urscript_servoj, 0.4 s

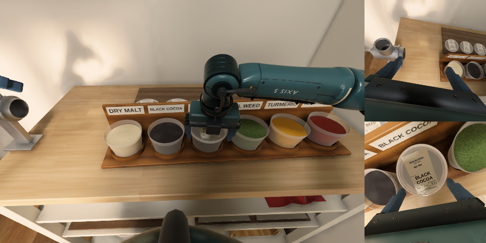R joints 93 32 -87 115 -99 93 90, 428 -92 915, 23 -4 -97, -13 -99 1, 105. L joints 29 74 15 124 -99 95 24, 418 381 1091, 70 -10 -71, -14 -99 0, 110. Torso joints 310. Base. Head -2 41. Camera 113 -3 1246, 75 -3 -66, -4 -100 0
servoj([1.6288, 0.5629, -1.5264, 2.0064, -1.7351, 1.6310, 1.5650]) # right
rq_move(12) # right
servoj([0.5041, 1.2838, 0.2692, 2.1642, -1.7202, 1.6639, 0.4106]) # left
rq_move(0) # left
set_torso([0.310])
set_base([0.000, 0.000, 0.0000])
set_head([-0.0363, 0.7191])

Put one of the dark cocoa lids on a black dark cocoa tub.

servoj([1.6193, 0.5543, -1.5167, 1.9457, -1.6880, 1.6361, 1.5153]) # right
rq_move(33) # right
servoj([0.5045, 1.2840, 0.2681, 2.1633, -1.7203, 1.6633, 0.4101]) # left
